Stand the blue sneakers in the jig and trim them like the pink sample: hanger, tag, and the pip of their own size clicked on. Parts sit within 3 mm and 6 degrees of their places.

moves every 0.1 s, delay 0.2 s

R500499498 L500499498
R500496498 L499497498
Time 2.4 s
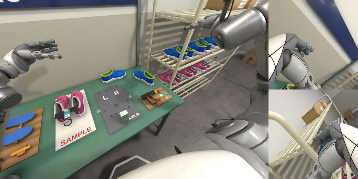C545 R580517385461522590590487542104t509490633i525612635m507613635r489613631e640564309 L420534351580507560560507420104t509510633i525388635m507387635r489387631e373602248

R499490498e500491501 L499491499e500492501
R499482499e500483501 L499483499e501484501
R500475498e500476501 L500475498e500477501
R500472498e500473501 L500472498e499475502
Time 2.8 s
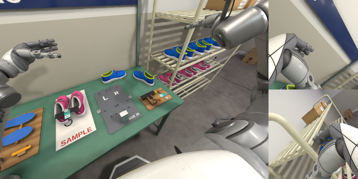C545 R580517385461522590590487542104t509490633i525612635m507613635r489613631e640565309 L420534351579507560560507420104t509510633i525388635m507387635r489387631e373603248

R499473498e500474501 L500474498e499476502
R499477499e500477501 L500477499e500478501
R499479499e500480500 L500479499e500479500
R500478498e500479500 L499478499e501479500
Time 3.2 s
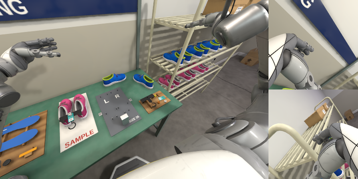C545 R580516385461522590590487542104t509490633i525612635m507613635r489613631e640563309 L420532351579507560560507420104t509510633i525388635m507387635r489387631e373601249

R500479498e500480500 L499479498e501480499
R500483498e500484499 L500483498e502483497
R499491498 L500492498
hold
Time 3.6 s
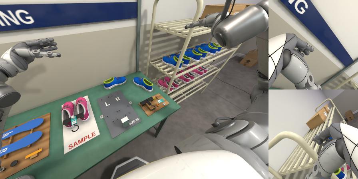C545 R580517385461522590590487542104t509490633i525612635m507613635r489613631e640564309 L420533351579507560560507420104t509510633i525388635m507387635r489387631e373602248

hold
hold
hold
R494497494500497498500t500501500i500499500m500499500r500499500
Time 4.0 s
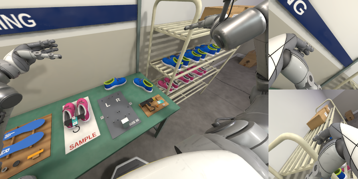C545 R580517385461522590590487542104t509490633i525612635m507613635r489613631e640564308 L420534351580507560560507420104t509510633i525388635m507387635r489387631e373602248

R486495491499494496500t501504501i500495501m500495500r500495500
R477494486498491494500t501506500i500492500m500492500r500492500
R470492483498488492500t501506500i500495500m500490500r500495500
R465491480497486491500t501504500i500497500m500495500r500495500
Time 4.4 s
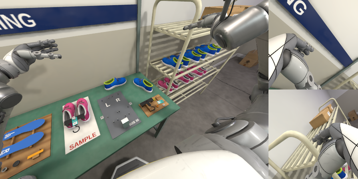C545 R576517383458524587587484547099t509493634i525608636m506609635r489609631e640563309 L420534351579507560560507420104t509510633i525388635m507387635r489387631e373602248

R464491479497484491500t500503500i500499500m500499500r500495500
R463491479497484490500t500511501i500493501m500498500
R463491480497484490500t500502500i500499500m500498500r500499500
R463491480497484490500t500501500m500499500
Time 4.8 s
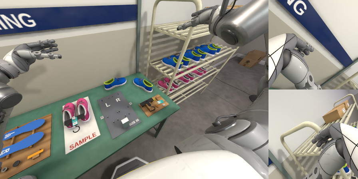C545 R562514375445534576574476564087t510499634i525603636m506603635r489602631e640554310 L420534351579507560560507420104t509510633i525388635m507387635r489387631e373602248

R463491479497484491500t500497499i500501499
R464491480497485491500t500499500
R467491482497486492500i500499500e498464496
R475493486498489494500e497472496
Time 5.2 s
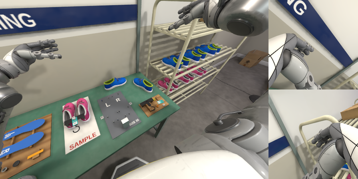C545 R546511367436545562555470578083t511502634i525601635m506601635r489602631e640541311 L420534351579507560560507420104t509510633i525388635m507387635r489387631e373602248

R483495490498492496500
R492497495499495498500r500499500
hold
R500500498
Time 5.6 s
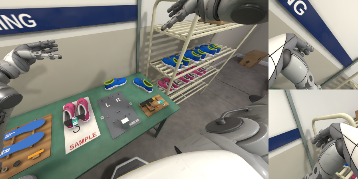C545 R537510362432553551541469586083t511501634i525601636m506601635r489602631e639528309 L420535351579507560560507420104t509510633i525388635m507387635r489387631e374602248

hold
hold
R497500498499499502500
R490505495495496505500
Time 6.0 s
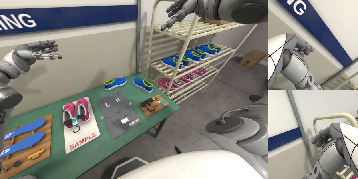C545 R536510361432553550540469586083t511501634i525601636m506601635r489601631e639528309 L420534351579507560560507420104t509510633i525388635m507387635r489387631e373602247

R481512492489492511500
R471517486482487518500e498510507
R464519480474484525500e498515509
R459517474465482532500e498519511
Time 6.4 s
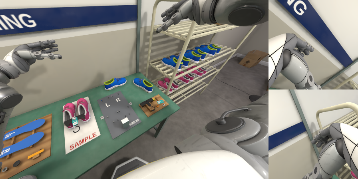C545 R530513359422549539536483592083t511501634i525601636m506601635r489601631e639529310 L420534351579507560560507420104t509510633i525388635m507387635r489387631e373602248

R457509470457481539500e494524515
R459498470448483544500e494527517
R465487476438485548500e492531518
R474478490430488550500e490533518 Le500501501
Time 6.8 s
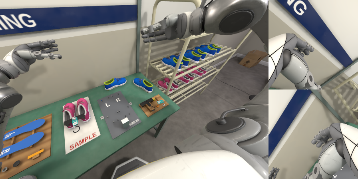C545 R512518347401515499506543590083t511501634i525601636m506601635r489601631e637535314 L420534351579507560560507420104t509510633i525388635m507387635r489387631e373602248

R483474510422491550500e488536519
R492478534416494549500e485536519
R497492557412498547500e482538520
R500514575410501543500e482539518
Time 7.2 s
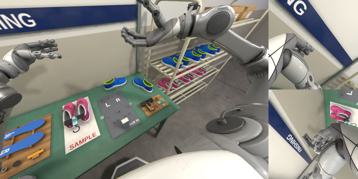C545 R503505347417445509446583511083t511501634i525601636m506601635r489601631e634546321 L420534351579507560560507420104t509510633i525388635m507387635r489387631e373602248

R501541583411504539500
R500568583413508535500
R498589573417512530500
R496602556425514524500
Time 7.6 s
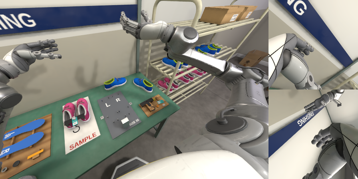C545 R504516381451466580414502449083t511501634i525601636m506601635r489601631e627560327 L420534351579507560560507420104t509510633i525388635m507387635r489387631e373602247

R495607538433516518500e483522509
R496602521441517513500e485517508
R498590508451516509500e487513507
R499574499462513505500e489511505
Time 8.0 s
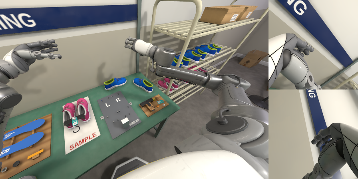C545 R503561403468545583419442499083t511501634i525601636m506601635r489601631e620572331 L420534351579507560560507420104t509510633i525388635m507387635r489387631e373602247

R500553496473510502500e491507505
R500530495485506501500e493503504
R500512496494503500500e496501503
R500502498
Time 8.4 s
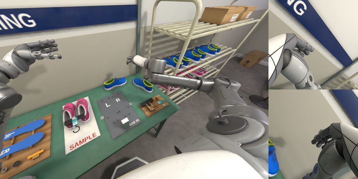C545 R503590402475578557426446541083t511501634i525601636m506601635r489601631e616577333 L420534351579507560560507420104t509510633i525388635m507387635r489387631e374602247

hold
R500499499500500500500
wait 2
R500498498
R500497498
hold
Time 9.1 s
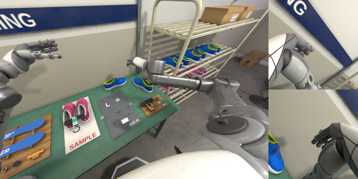C545 R503592402476580556427448544083t511501634i525601636m506601635r489601631e616577333 L420534351579507560560507420104t509510633i525388635m507387635r489387631e373602247

hold
hold
R493502501499502498500t500502500i500497500m500497500r500497500
R485505504497504496500t500504500i500498500m500498500
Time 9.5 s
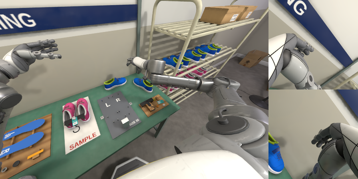C545 R503591401476580556427448544083t511501634i525601636m506601635r489601631e616577333 L420534351579507560560507420104t509510633i525388635m507387635r489387631e373602247

R474509508495506493500t501519500i500490501m500494500r500498500
R466512511493508491500t500501500i500499500m500498500
R460514513493510489500
R458514513492511488500
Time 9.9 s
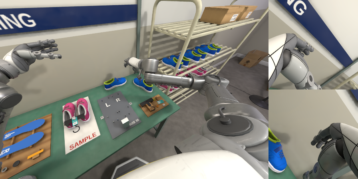C545 R496595404486584552427455551067t512512634i525594636m506597635r489598631e608578339 L420534351579507560560507420104t509510633i525388635m507387635r489387631e373602248

R458515513492511488500m500501500
R458515513492510489500
R459515514493510489500
R459515514493511489500
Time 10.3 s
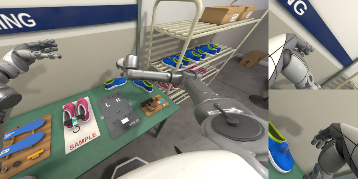C545 R480602410507590542430475566077t511504634i525598636m506597635r489598631e583578351 L420534351579507560560507420104t509510633i525388635m507387635r489387631e374602247

R461515514493510489500
R465514512494509490500e435489501
R474510509496507493500e450490498
R483506506497505496500
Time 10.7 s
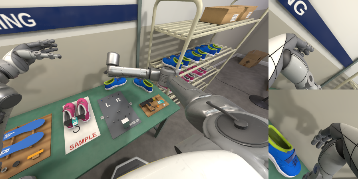C545 R464609416527591530438493578077t511504634i525598636m506598635r489598631e554575355 L420534350579507560560507420104t509510633i525388635m507387635r489387631e374602247

R493503503499502498500
hold
hold
hold
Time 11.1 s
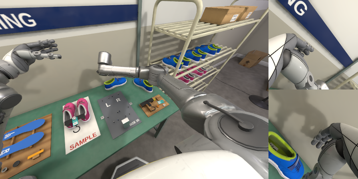C545 R458611418535590524442500582077t511504634i525598636m506598635r489598631e539572354 L420534350579506560560507420104t509510633i525388635m507387635r489387631e374602247

hold
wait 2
R502499500
hold
hold
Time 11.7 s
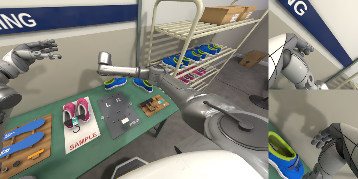C545 R458611418535590525442500581077t511504634i525598636m506598635r489598631e539572354 L420534350580506560560507420104t509510633i525388635m507387635r489387631e374602247

hold
R501507500
R500517501
R500528503
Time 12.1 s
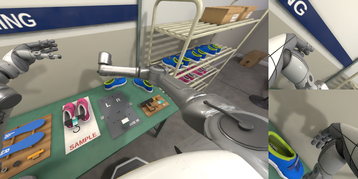C545 R458612418535591525442500581077t511504634i525598636m506598635r489598631e539572354 L420534350579507560560507420104t509510633i525388635m507387635r489387631e374602247

R500535504t500501500i500499500m500498500r500498500
R500537503t501504500i500496500m500496500r500496500
R500535501t500508500i500496500m500498500
R501533500t500499500i500499500m500499500r500499500e494513493
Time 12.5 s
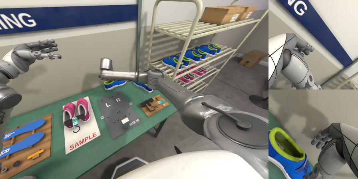C545 R457624420535590524442500582076t511505634i525597636m506596635r489597631e537577352 L420534350579507560560507420104t509510633i525388635m507387635r489387631e374602247

R501531499t499500500i500499500r500499500
R502524499m500499500
R502517499
R501508499
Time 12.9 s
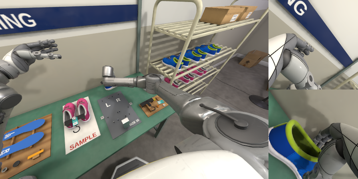C545 R457638420535590524442500582071t511507634i525594636m506595635r489594631e535583350 L420534350579507560560507420104t509510633i525388635m507387635r489387631e374602247

hold
hold
Ri500499500m500498500r500498500
Rt501504500i500495500m500495500r500495500
Rm500495500r500495500
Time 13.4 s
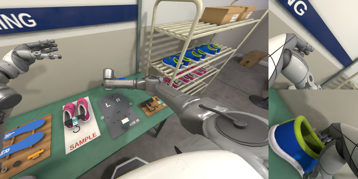C545 R457641420535590525442500581070t512508634i525593636m506594635r489594631e535586348 L420534350579506560560507420104t509510633i525388635m507387635r489387631e374602247

Rt501504500i500495500m500495500r500495500
Rt501504500i500495500m500501500r500495500
Rt501504500i500495500m500501500r500495500
Rt500499500i500499500r500499500
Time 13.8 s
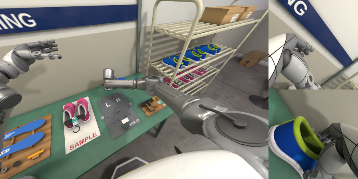C545 R457641420535591525442500581060t512512634i525588636m506589635r489588631e535586348 L420534350579507560560507420104t509510633i525388635m507387635r489387631e374602247

Rt501512499i500494499m500495499r500498500
Rt502527496i499487498m500491499r500497500
Rt503537491i499481496m500489498r500495499
Rt503534491r500494499
Rt503535491i498477496m500487498r500494499
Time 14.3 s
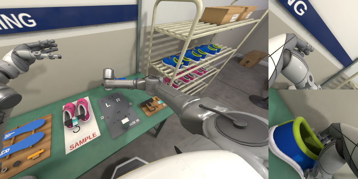C545 R457641420535590525442500581053t513516634i525585635m506587635r489586632e535586348 L420534350579507560560507420104t509510633i525388635m507387635r489387631e374602247

Rt502533491r500494499
Rt502533492r500494499
Rt502533491r500494499
Rt502534491
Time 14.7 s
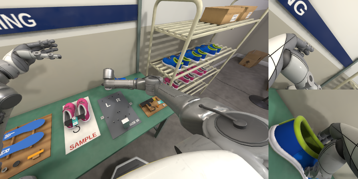C545 R457641420535591525442500581047t513519634i524582635m507583635r489582631e535586348 L420534350579507560560507420104t509510633i525388635m507387635r489387631e374602247

Rt502534491
R502493499t502534491i499481496
R502484499t502534491
R501473494500497500500t502534491
R502465485500492500500t502534491
R503468477500488500500t501534491
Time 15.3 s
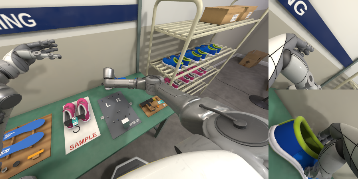C545 R457639420534591525442500581047t513519634i525582635m507583635r489582631e535585349 L420534350580507560560507420104t509510633i525388635m507387635r489387631e374602247

R503481470500484500500t501534490e527494507
R503494467499482500500t501534490
R503499466499481500500t501534491
R503499466499480500500t501533491
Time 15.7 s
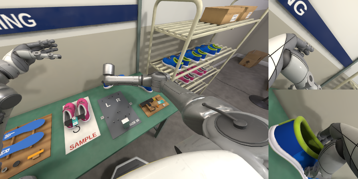C545 R457628412530590530430499571047t513519634i525582635m507583635r489582631e545582352 L420534350580506560560507420104t509510633i525388635m507387635r489387631e374602247

R503499466500480499500t501533490
R503499466500481500500t501533490
R502500465499481500500t501533490
R503500466499481500500t501533491e520495501
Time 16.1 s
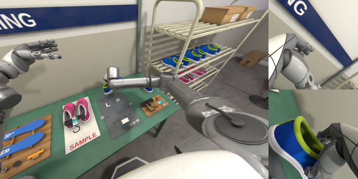C545 R458628398521590537413500549047t513519634i525582635m507583635r489582631e557582353 L420534350580507560560507420104t509510633i525388635m507387635r489387631e374602247

R503499466499481500500t501533491
R503499467500481500500t501533491
R503500466500480500500t500533491
R503499466499480500500t500533491
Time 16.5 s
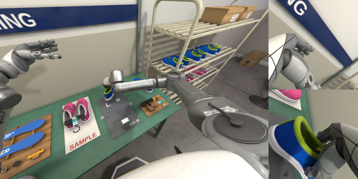C545 R458627385510590541403500524047t513519634i525582635m507583635r489582631e566581353 L420534350580507560560507420104t509510633i525388635m507387635r489387631e374602247

R503499466499480500500t500533491
R503500467500481500500t500533491r500495500
R503500467500481500500t500533491
R502499467499481499500t500533491
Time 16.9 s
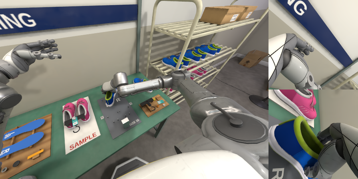C545 R458627371498590543400500495047t513519634i525582635m507583635r489582631e572579353 L420534350580507560560507420104t509510633i525388635m507387635r489387631e374602247

R502499467499481499500t500533491r500494499
R502499468499481500500t500533491
R503500469499481500500t500533491
R502502475500485500500t500533491
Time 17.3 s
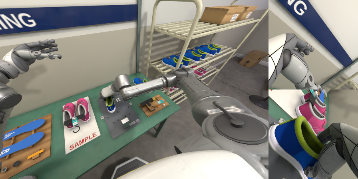C545 R458628358487590541405500469047t513519634i525582635m507583635r489582632e575575354 L420534351580507560560507420104t509510633i525388635m507387635r489387631e374602247

R502507484500491500500t500533491
R501508491499495500500t500533491
R501504496t499533491m500490497
Rt499533491
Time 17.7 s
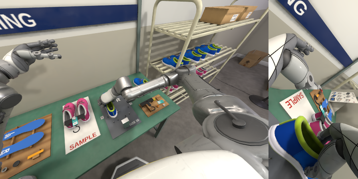C545 R459629348479590537414500450047t513519634i525582635m507583635r489582631e576572354 L420534351580507560560507420104t509510633i525388635m507387635r489387631e374602247

Rt499533491
Rt499533491
R500502499501500501500t499533491
R499506498502500502500t499533491
R499510498502500502500t499533491
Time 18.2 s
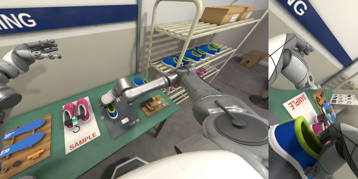C545 R459630347478591536415500448047t513519634i525582635m507583635r489582631e576572354 L420534351579507560560507420104t509510633i525388635m507387635r489387631e374602247

R500510499t499533491
R500510499t499533491
R500509499t499533491
R501509498t499533491
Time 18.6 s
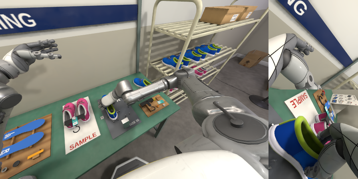C545 R458634347476590537415499448047t513519634i525581635m507583635r489582631e576577353 L420534351579507560560507420104t509510633i525388635m507387635r489387631e374602247

R502508498t499533491
R502505498t499533491
R501501499t499533491
Rt498533491
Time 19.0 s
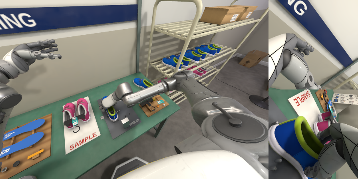C545 R458638346476590537415499448047t513519634i525581635m507583635r489582631e576580352 L420534351579507560560507420104t509510633i525388635m507387635r489387631e374602247

Rt498533491
Rt498533491
Rt499517497i499490498m500495499r500497500
Rt500501500i500499500m500499500r500499500
Rt500499500i500501500m500501500r500501500
Ri500501500
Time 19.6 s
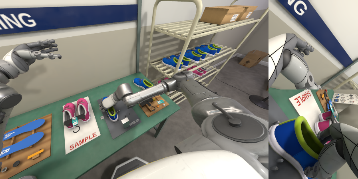C545 R458639346476590538415499448048t513518634i525582635m507583635r489582632e576580351 L420534351579507560560507420104t509510633i525388635m507387635r489387631e374602247

Ri500501500m500501500r500501500
Rt500501500i500501500m500501500r500501500
Rt500498500i500504500m500505500r500505500
Rt499494500i499508500m500509500r500509499
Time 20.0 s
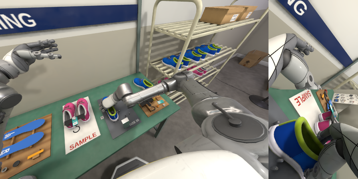C545 R458639346476590538415499448054t513515634i525584636m507586635r489584632e576580352 L420534351579507560560507420104t509510633i525388635m507387635r489387631e374602247

Rt499491500i499511500m499510500r500510500
Rt499495500i500506500m499505500r500505500
Rt500499500i500501500m499500500
Rm500498500
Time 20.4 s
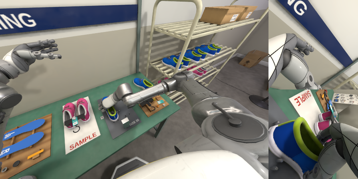C545 R458639346476590538415499448071t512507634i525594636m507596636r489594631e576580352 L420534351579507560560507420104t509510633i525388635m507387635r489387631e374602247

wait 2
R501489499
R501477499
R500464499e499471510
R501457499
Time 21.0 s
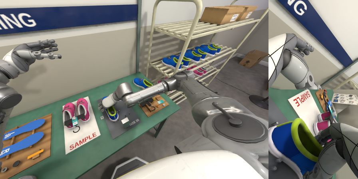C545 R458635346476589538415499448070t512508634i525594636m506594636r489594631e577577352 L420534351579507560560507420104t509510633i525388635m507387635r489387631e374602247

R505454500
R513457501
R529470504
R543485506
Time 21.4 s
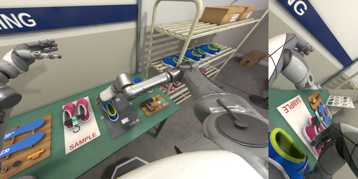C545 R459619347476589538415499448070t512508634i525594636m506594636r489594631e577566355 L420534351580506560560507420104t509510633i525388635m507387635r489387631e374602247

R551495506
R553498507
R553500507
R552501507 L500499499
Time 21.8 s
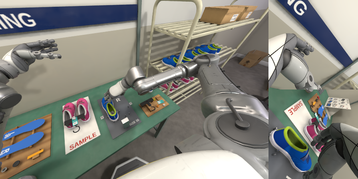C545 R479613349476589538415499448070t512508634i525594636m506594636r489594631e598554350 L420534351580507560560507420104t509510633i525388635m507387635r489387631e373602247

R552500507
R552500507
R553500507
R552500506
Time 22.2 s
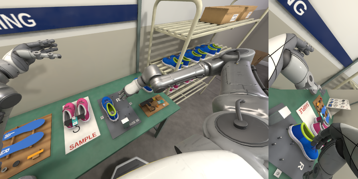C545 R498613352476589538415499448070t512508634i525594636m506594636r489594631e613546342 L420534351580507560560507420104t509510633i525388635m507387635r489387631e373602247

R552500506
R552500507
R551500507
R548500507
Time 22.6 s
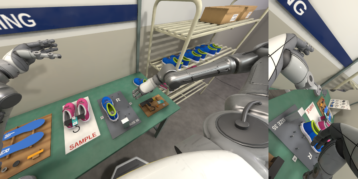C545 R520613355475589538415499448070t512508634i525594636m506594636r489594631e627533328 L420534351580507560560507420104t509510633i525388635m507387635r489387631e373602248

R538499505
R526499503
R513500501
hold
